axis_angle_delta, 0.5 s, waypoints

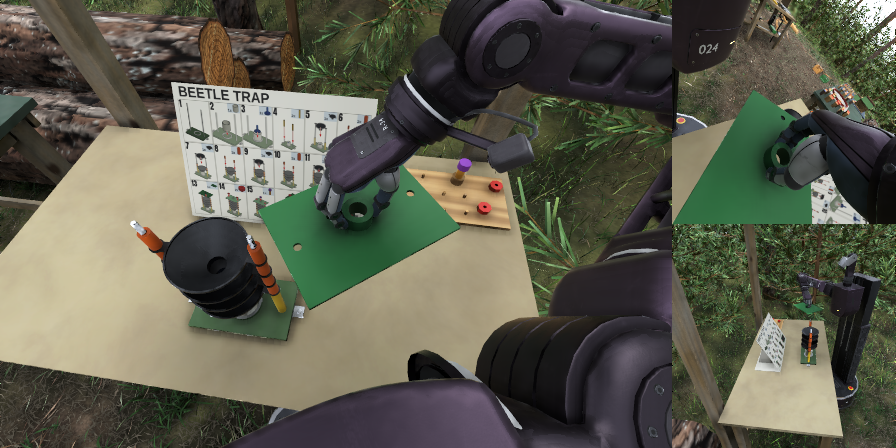R 295 -127 342, 1 0 -100, 12 99 0, 27, tips 13 18 104, 20 57 105, 5 58 106, -8 35 47, -18 34 43. Base. Camera 115 -29 631, 51 -20 -84, -37 -93 0

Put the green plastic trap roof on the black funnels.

position: 5.2 11.9 1.7; rotation: 0.01 0.01 -1.00 25.0; gripper: 1.2; thumb: 0.1 2.3 -0.7; index: -0.1 -1.1 -0.3; middle: 0.0 -1.2 -0.4; ring: 0.0 0.0 0.0; little: 0.0 0.0 0.0
base: 0.0 0.0 0.0
